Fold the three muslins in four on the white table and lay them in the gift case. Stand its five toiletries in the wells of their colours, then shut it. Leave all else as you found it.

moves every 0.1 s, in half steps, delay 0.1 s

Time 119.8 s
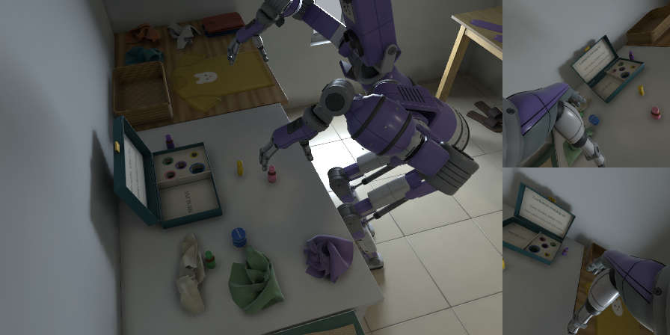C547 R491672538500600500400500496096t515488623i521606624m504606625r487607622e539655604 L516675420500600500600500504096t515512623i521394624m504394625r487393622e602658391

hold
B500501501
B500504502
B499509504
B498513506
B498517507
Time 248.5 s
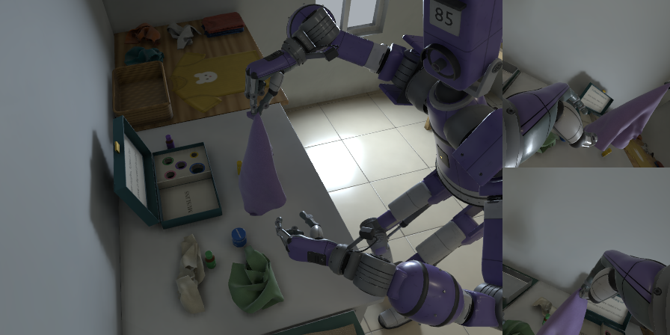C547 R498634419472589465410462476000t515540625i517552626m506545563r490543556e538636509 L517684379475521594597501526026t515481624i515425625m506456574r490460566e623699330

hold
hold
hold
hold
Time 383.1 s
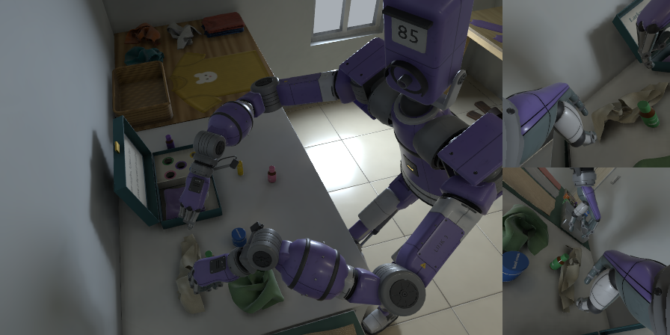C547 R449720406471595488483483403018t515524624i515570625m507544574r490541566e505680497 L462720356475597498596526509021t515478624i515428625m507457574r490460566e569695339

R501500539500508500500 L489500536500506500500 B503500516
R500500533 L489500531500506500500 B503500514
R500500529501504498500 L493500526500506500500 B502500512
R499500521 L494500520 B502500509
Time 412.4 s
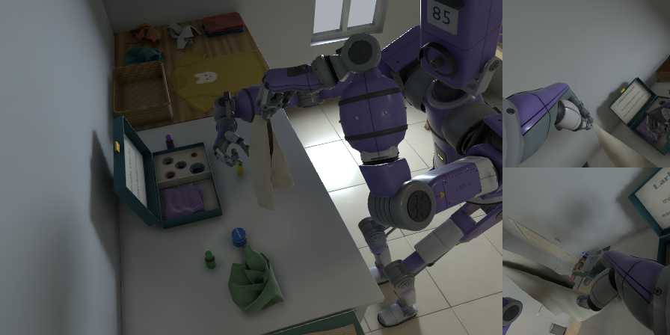C547 R487686431572502430431513429012t515528625i515566626m507543574r490540566e539687508 L503626405457590494590542494000t511456625i520450625m506455563r490457556e566647359

R503494444503488495500
R503498466
R499500490
hold
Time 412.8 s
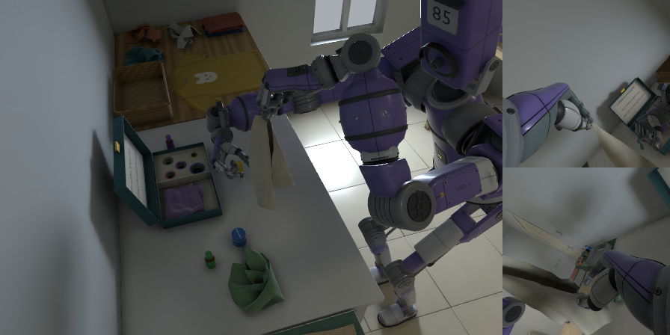C547 R487685421577500436437517424012t515528625i515566626m507543574r490540566e535683496 L503626405457590494590542494000t511456625i520450625m506455563r490457556e566647359

R500498500500500500500
hold
R501500498
R504500486e498496499
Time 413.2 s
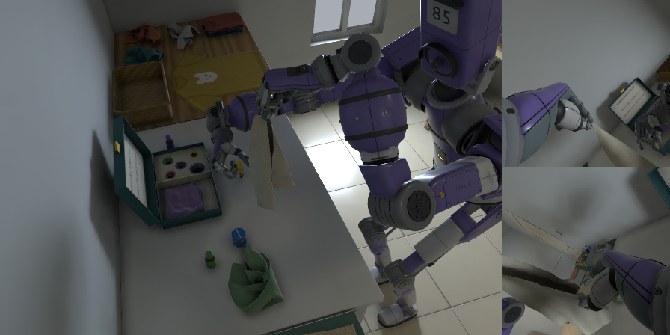C547 R487685421577500436437517424012t515528625i515566626m507543574r490540566e535683496 L503626405457590494590542494000t511456625i520450625m506455563r490457556e566647359

R507500474e499498494
R509498468e499502490
R509500468e499506490
R507498471
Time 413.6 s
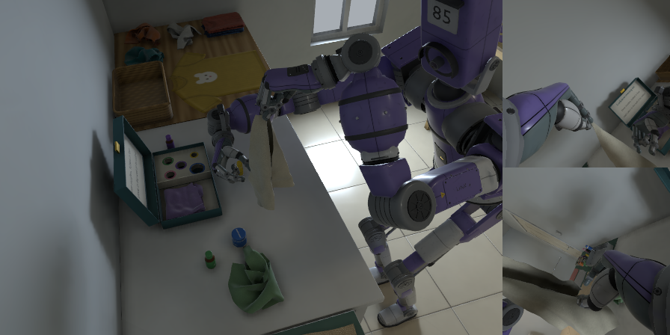C547 R489684416577500436437517424012t515528625i515566626m507543574r490540566e535683494 L503626405457590494590542494000t511456625i520450625m506455563r490457556e566647359

R506498476
R507500478
R507500478
R506500480
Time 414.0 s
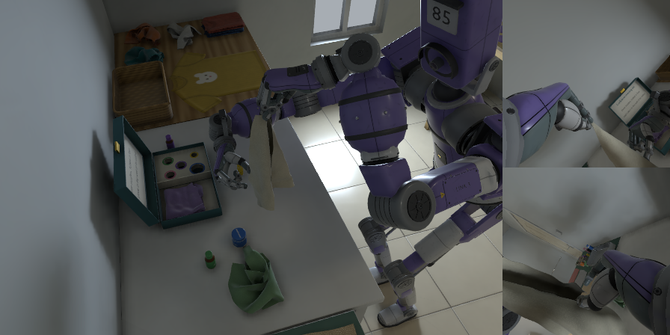C547 R490684410577501436437517424012t515528625i515566626m507543574r490540566e535684492 L503626405457590494590542494000t511456625i520450625m506455563r490457556e566647359

R504500483
R504500486
R503500488
R503500492
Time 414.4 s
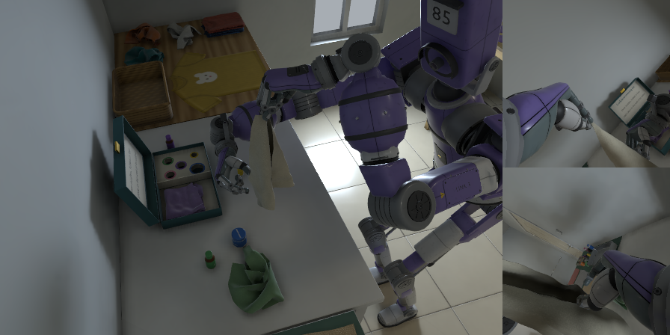C547 R491684406577500436437517424012t515528625i515566626m507543574r490540566e535684491 L503626405457590494590542494000t511456625i520450625m506455563r490457556e566647359

hold
hold
hold
Rt500505500i500494500
hold
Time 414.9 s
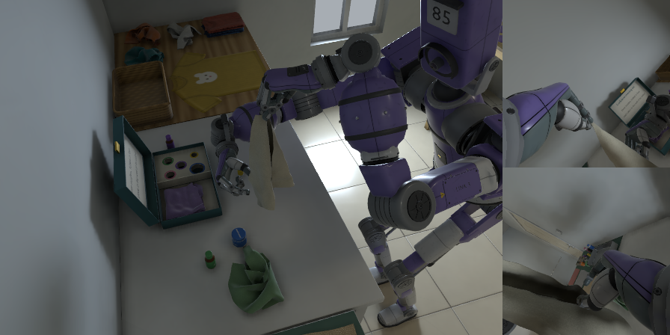C547 R492684405577500436437517424012t515528625i515566626m507543574r490540566e535684490 L503626405457590494590542494000t511456625i520450625m506455563r490457556e566647359

Rt500505500i500494500
Rt500505500i501494500
Rt500505500i501494500
Rt500505500i501493500
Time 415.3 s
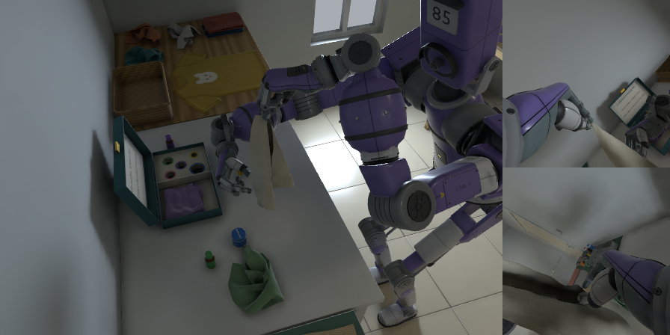C547 R492684405577500436437517424002t515534625i516558626m507543574r490540566e535684490 L503626405457590494590542494000t511456625i520450625m506455563r490457556e566647359

Rt500505499i501494499
Rt500506500i501495499
Ri501494499
Rt500506500
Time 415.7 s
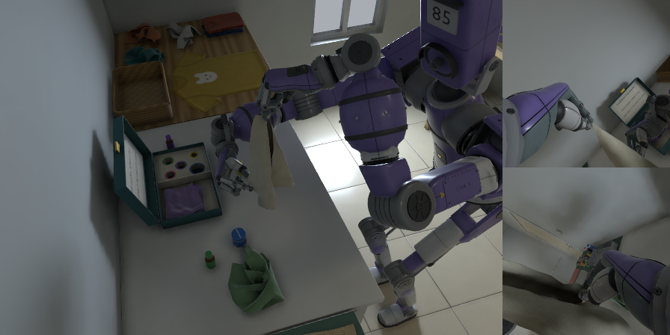C547 R492684405577500436437517424000t515538625i517553626m507543574r490540566e535684490 L503626405457590494590542494000t511456625i520450625m506455563r490457556e566647359

Rt500508499
Rt500509497i500493498
Rt501515494i502488495m500500497r500501498
Rt502519492i503483493r500500497
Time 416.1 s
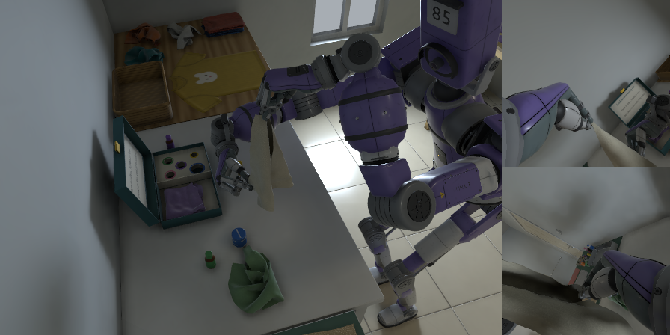C547 R492684405577500436437517424000t515539626i517552626m507543574r490540566e535684490 L503626405457590494590542494000t511456625i520450625m506455563r490457556e566647359

Rm500500497r500500497
Rm500500497r500500497
Rm500500497r500500497
Rm500500497r500500497
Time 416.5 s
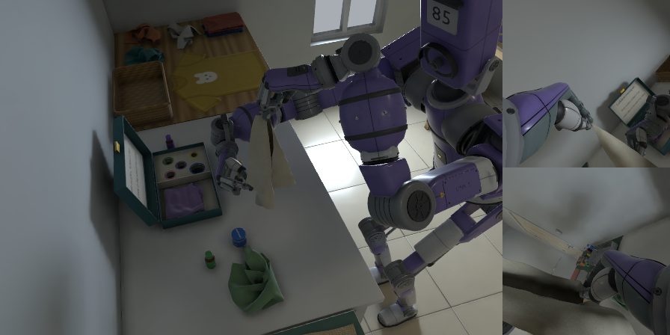C547 R491684406577500436437517424000t514540625i517551626m507544570r490540562e535684490 L503626405457590494590542493000t511456625i520450625m506455563r490457556e566648359

Rm500500497r500501497
Rt503517494m500500497r500501497
Rm500500497
Rr500501498
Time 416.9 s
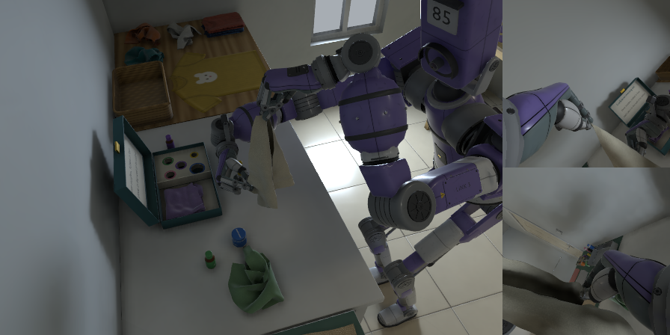C547 R492684405577500436437517424000t513540625i517551625m507544566r490541558e535684490 L503626405457590494590542494000t511456625i520450625m506455563r490457556e566647359

Rm500501498
Rr500501499
Rm500501499r500501499
hold
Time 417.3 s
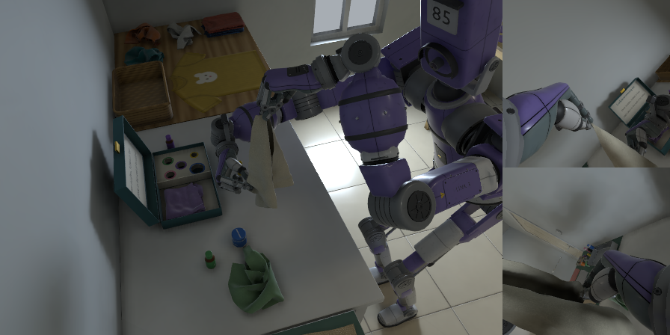C547 R492684405577500436437517424000t513540625i517551625m507544563r490542556e535684490 L503626405457590494590542494000t511456625i520450625m506455563r490457556e566647359

hold
hold
hold
hold
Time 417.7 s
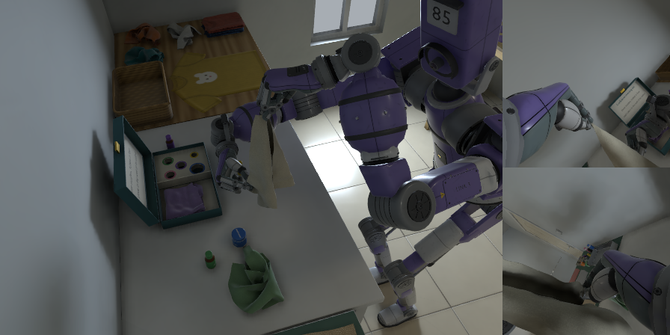C547 R492684405577500436437517424000t513540625i517551625m507545563r490543556e535684490 L503626405457590494590542494000t511456625i520450625m506455563r490457556e566647359

hold
hold
hold
hold
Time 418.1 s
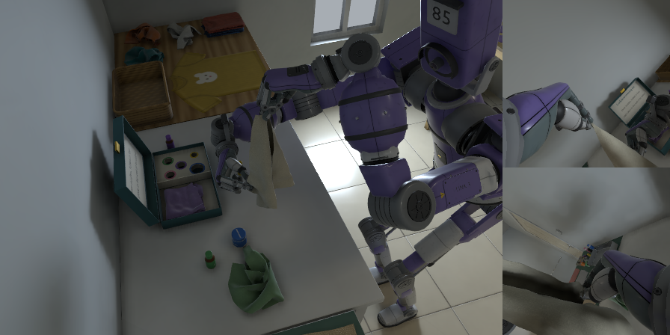C547 R492684405577500436437517424000t513540625i517551625m507545563r490543556e535684490 L503626405457590494590542494000t511456625i520450625m506455563r490457556e566647359

hold
R498494518506502509500 L505504489503500499500
R498486537511504516500 L507508478505500496500
R498482544513506520500 L509510475505500496500
